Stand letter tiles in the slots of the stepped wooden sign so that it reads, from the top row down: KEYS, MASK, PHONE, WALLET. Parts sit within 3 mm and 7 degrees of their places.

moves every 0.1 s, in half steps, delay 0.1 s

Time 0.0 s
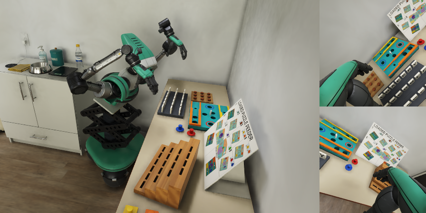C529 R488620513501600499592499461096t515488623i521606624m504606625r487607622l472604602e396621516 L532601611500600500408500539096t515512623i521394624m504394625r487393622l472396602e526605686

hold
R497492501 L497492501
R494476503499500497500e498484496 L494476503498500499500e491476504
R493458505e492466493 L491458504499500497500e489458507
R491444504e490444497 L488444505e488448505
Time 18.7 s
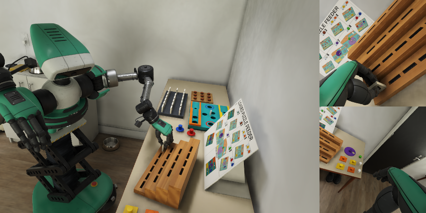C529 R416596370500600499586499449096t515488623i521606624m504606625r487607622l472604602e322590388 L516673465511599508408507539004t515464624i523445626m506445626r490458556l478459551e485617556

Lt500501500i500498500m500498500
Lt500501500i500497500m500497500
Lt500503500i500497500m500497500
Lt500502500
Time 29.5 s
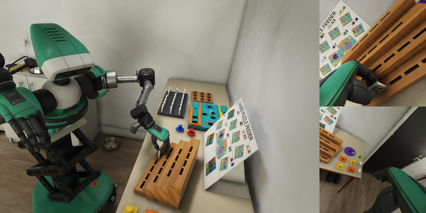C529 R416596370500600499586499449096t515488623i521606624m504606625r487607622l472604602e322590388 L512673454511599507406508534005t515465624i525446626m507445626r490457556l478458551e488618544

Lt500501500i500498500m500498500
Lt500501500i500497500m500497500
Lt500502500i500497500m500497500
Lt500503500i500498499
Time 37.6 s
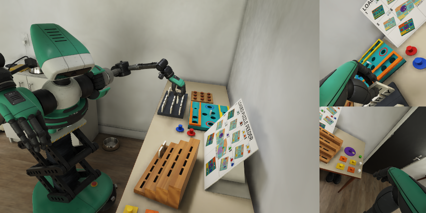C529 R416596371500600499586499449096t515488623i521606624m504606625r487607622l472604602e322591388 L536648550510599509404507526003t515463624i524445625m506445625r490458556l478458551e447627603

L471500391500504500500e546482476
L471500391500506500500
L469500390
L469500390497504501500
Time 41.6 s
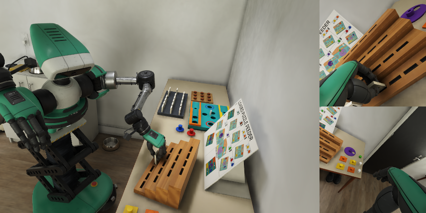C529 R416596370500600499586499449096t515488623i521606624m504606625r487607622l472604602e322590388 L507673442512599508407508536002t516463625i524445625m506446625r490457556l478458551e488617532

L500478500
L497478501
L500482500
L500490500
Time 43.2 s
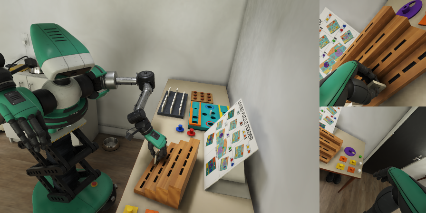C529 R416596370500600499586499449096t515488623i521606624m504606625r487607622l472604602e322591388 L507673441506599512408501539003t515464624i524445625m506446625r490457556l478458551e487616530

hold
hold
L499504502501500503500t500489497i499504499m500504498
Lt500496499i500501499m500501499
Lt500501500i500499500m500499500
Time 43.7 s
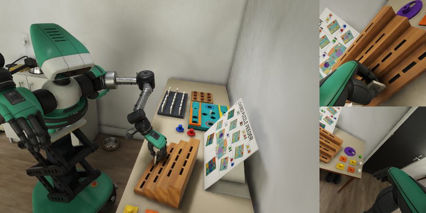C529 R416596371500600499586499449096t515488623i521606624m504606625r487607622l472604602e322591388 L507673442506599512408500539004t515464624i524445625m507446625r490457556l478458551e487616531

Lt500501500
Lt500501499i500498500m500498500
Lt500502499i500497500m500497500
Lm500496501
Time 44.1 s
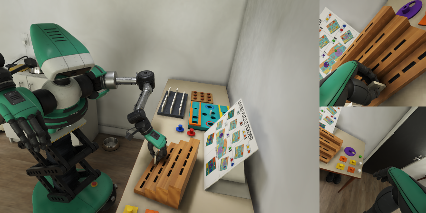C529 R416596370500600499586499449096t515488623i521606624m504606625r487607622l472604602e322591388 L507673442505599512408500539007t516466624i524443625m506445624r490457556l478458551e487616531

L499490502m500495501
L499470502i500499500m500494502
L503450515t500503501i500495500m500492501r500500503l500501501
L507442536m500495500r500500504l501502505
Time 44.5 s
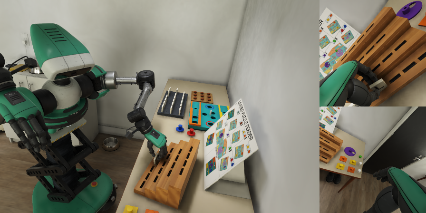C529 R416596370500600499586500449096t515488623i521606624m504606625r487607622l472604602e322591388 L507669442505599513408500539013t515468624i524441625m506440625r490457556l478458551e487615532

L512454567r500501504l500502504
L518474593500498500500r500504505l501502505e494492589
L520488609500496500500i499499500r500503504l501501504e487496606
L519490611500496500500r500502503l501500504e480504606
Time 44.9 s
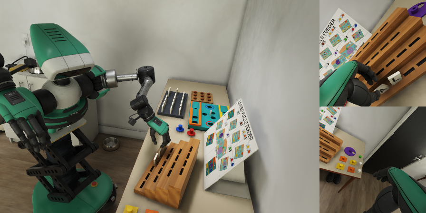C529 R416596370500600499586499449096t515488623i521606624m504606625r487607622l472604602e322591388 L510661458505599512408500538020t515471625i524436625m506436625r490460562l478461556e486613550

L519492611500496500500r500500502l500500502e472510604
L519492611498494499500e463514603
L519492611498494499500r500499501l500500501e455518601
L520492609500494500500r500499501e449518595
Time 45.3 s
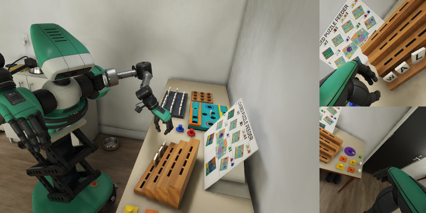C529 R416596370500600499586499449096t515488623i521606624m504606625r487607622l472604602e322590388 L514659481506599511406502535020t515471625i523436625m506436625r490460565l478461559e478616573

L520494609501492498500
L520494609499492497500
L521494612498492499500
L521496612498492499500
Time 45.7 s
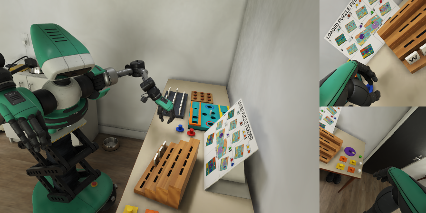C529 R416596370500600499586499449096t515488623i521606624m504606625r487607622l472604602e322591388 L519658505507599510405504530020t515471625i523436625m506436625r490460566l479461560e465621591

L520496609498494499500
L520496609501494498500
L521494612501492498500
L519496611498492499500
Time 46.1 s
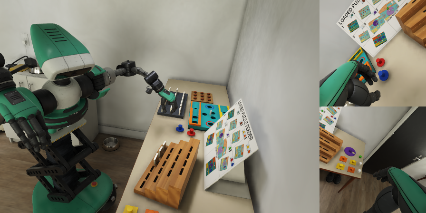C529 R416596370500600499586499449096t515488623i521606624m504606625r487607622l472604602e322591388 L523657528508599510403505525020t515471625i523436625m506436625r490460566l479461560e449626602

L519496611498494499500e434526531
L522496610499496497500e443526522
L522498610499496497500e447524516
L522498610e454516512
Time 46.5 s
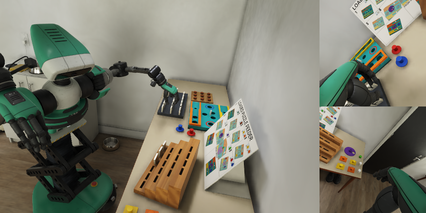C529 R416596370500600499586499449096t515488623i521606624m504606625r487607622l472604602e322591388 L527656552508599509403506521020t515471625i523436625m506436625r490460566l479461560e436631607

L518510601500496500500e463514508
L515522585e469512505
L511540557
L505550528
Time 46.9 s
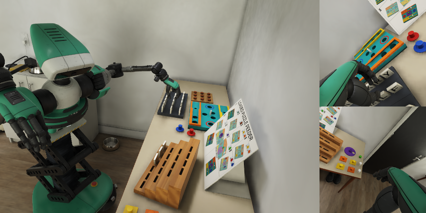C529 R416596371500600499586499449096t515488623i521606624m504606625r487607622l472604602e322591388 L531660572508599509402506519020t515471625i523436625m506436625r490460566l479461560e429634609

L499540509
L499518502
hold
hold
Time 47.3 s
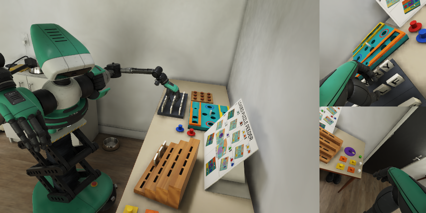C529 R416596370500600499586499449096t515488623i521606624m504606625r487607622l472604602e322591388 L531667574508599509402507519020t515471625i523436625m506436625r490460566l479461560e428634609

L502512501
L503524502498498499500t500496500i500502500m500502500
L502530501t500494500i500504500m500505500
L500528500i500504500
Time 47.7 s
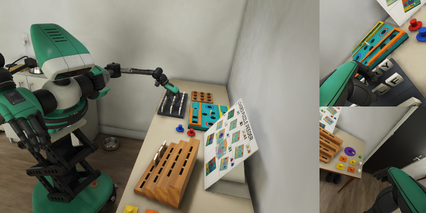C529 R416596370500600499586499449096t515488623i521606624m504606625r487607622l472604602e322591388 L532670574509599508402507518017t515469625i523437625m506437625r490460566l479461560e427633609

L500520500t500495500i500505500m500505500
L500512500t500495500i500505500m500505500
Lt500495500i500505500m500505500
Lt500500499i500505500m500501500
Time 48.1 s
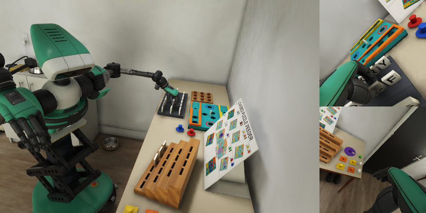C529 R416596370500600499586499449096t515488623i521606624m504606625r487607622l472604602e322591388 L532674574509599508402507518006t515463625i523442626m506443626r490460566l479461560e427633609

Lt500495498i500501499m500502499
Lt501489496i499503498m500504498r500500498l500500498
Lt501484495i499504498m499506497r500500497l501500497
Lt501484495i499506498m499507497r500500497
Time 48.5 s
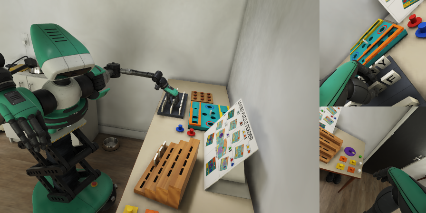C529 R416596370500600499586499449096t515488623i521606624m504606625r487607622l472604602e322591388 L532674574509599508402507518004t515462624i524443625m507443625r490460565l478461559e427633609

Lr500500497l501499497
Lt501486495i499507497r500500497
L500496500r500500497l500500498
L500476500m500507496r500500497l500500498e503506499
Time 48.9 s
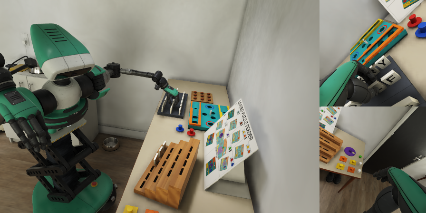C529 R416596370500600499586499449096t515488623i521606624m504606625r487607622l472604602e322591388 L532674574509599508402507518003t515462624i524443625m506443625r490460561l479460555e427633609

L500452500e508506498
L500422496r500499497l500499498e517500498
L498404487
L492414465
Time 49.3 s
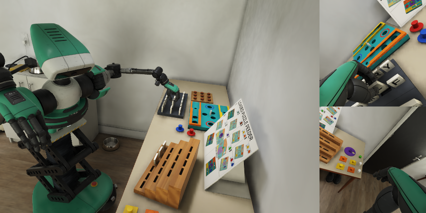C529 R416596371500600499586499449096t515488623i521606624m504606625r487607622l472604602e322591388 L532662574509599508402507518003t515462624i524444625m507443625r490459558l479459553e430633609

L487436439t502486495i498506498r499499499l500499498
L483464414502502501500
L479484397
L478492390500504500500i499507498m499507497r500498499e549486487
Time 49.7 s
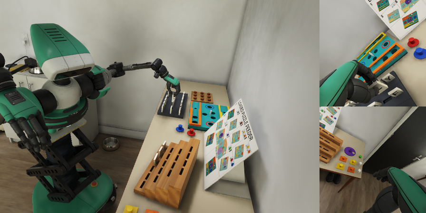C529 R416596371500600499586499449096t515488623i521606624m504606625r487607622l472604602e322591388 L529650559509599509402507519003t516462624i523443625m507444625r490458556l478458551e437630607

L477494387e555486481
L477494387500504500500e560480477
L476496389499506502500e564476470
L476496389499506502500
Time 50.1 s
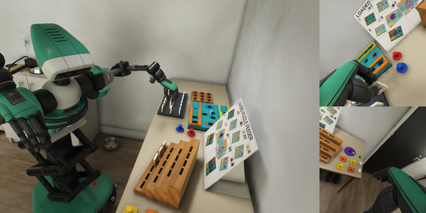C529 R416596370500600499586499449096t515488623i521606624m504606625r487607622l472604602e322591388 L524649535509599509403507522003t516462624i524443625m506444625r490457556l478458551e449626602

L476498389500504500500
L478498390500506500500
L478498390500506500500
L478498390500506500500e570468434
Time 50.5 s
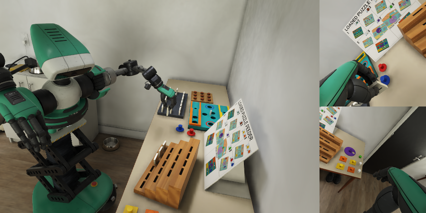C529 R416596370500600499586499449096t515488623i521606624m504606625r487607622l472604602e322591388 L519649512509599508404507525003t516462624i524443625m506444625r490457556l478458550e465620591

L476500389500506500500e565466424
L476500389500506500500e561468415
L476502389500506500500e556474408
L477502392e548476405
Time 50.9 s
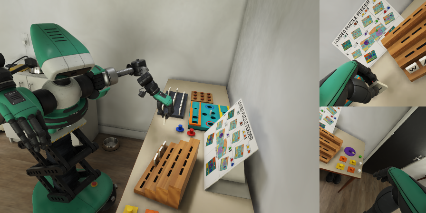C529 R416596371500600499586499449096t515488623i521606624m504606625r487607622l472604602e322591388 L515649488509599508405507529003t516462624i524443625m506444625r490457556l478458550e478613573

L477502392498504499500
L476504389498506499500
L476504389498506499500
L478506390e517486392
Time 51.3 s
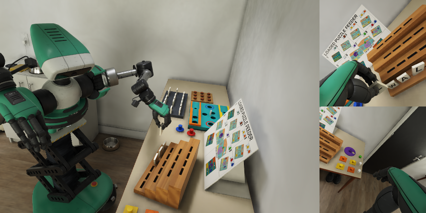C529 R416596371500600499586499449096t515488623i521606624m504606625r487607622l472604602e322591388 L510650464510599508406507533003t516462624i524443625m506444625r490457556l478458550e485610551

L478506390499504497500e508488394
L477508392e501494394
L479514397e494498399
L484538419500502500500
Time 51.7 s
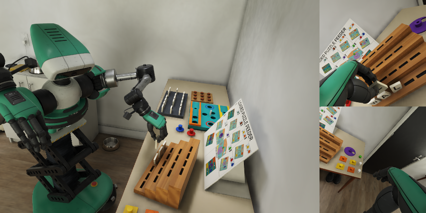C529 R416596370500600499586499449096t515488623i521606624m504606625r487607622l472604602e322590388 L505651441511599508406507535003t516462624i524443625m506444625r490457556l478458550e486608528

L488562445
L495572472
L501562491
L502540504t500487495i498508497
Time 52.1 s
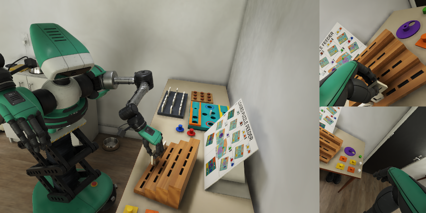C529 R416596370500600499586499449096t515488623i521606624m504606625r487607622l472604602e322590388 L503663430511599508407507536003t517461624i524443625m506444625r490457556l478458550e485614520

hold
L503504506t497487495m500506498
L503504506
hold
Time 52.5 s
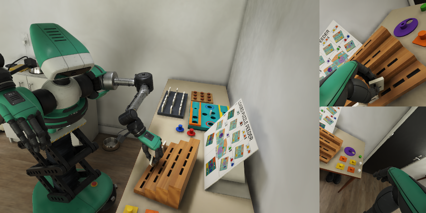C529 R416596370500600499586499449096t515488623i521606624m504606625r487607622l472604602e322590388 L502666429511599508407507536003t517461624i523443625m506444625r490457556l478458550e485615520

hold
L505500507
L505496507
L505490507
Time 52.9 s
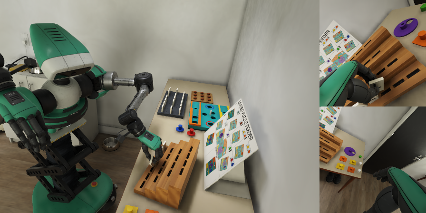C529 R416596370500600499586499449096t515488623i521606624m504606625r487607622l472604602e322590388 L502666430511599508407507536003t517461624i523443625m506444625r490457556l478458550e485615520

L503484506e500486504
L507470504497500501500
L512458503
L532446505487500506500
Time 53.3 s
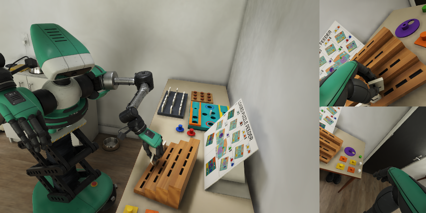C529 R416596370500600499586499449096t515488623i521606624m504606625r487607622l472604602e322591388 L504662430510599507407507535003t516461624i523443625m506443625r490457556l478458550e485612521

L550442506475502511500t497487495
L565442508469504514500
L568448510467504513500e507504552
L571452509467502513500
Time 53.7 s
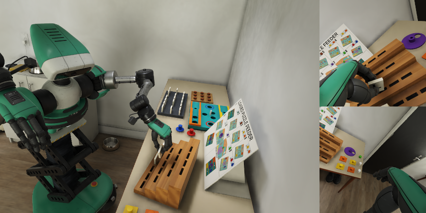C529 R416596371500600499586499449096t515488623i521606624m504606625r487607622l472604602e322591388 L514650431502599489407506536003t515462624i523444625m506443626r490457556l478458550e487613531

L572454507466502515500
L577464507466504515500
L579472507466504515500
L577490507468502511500
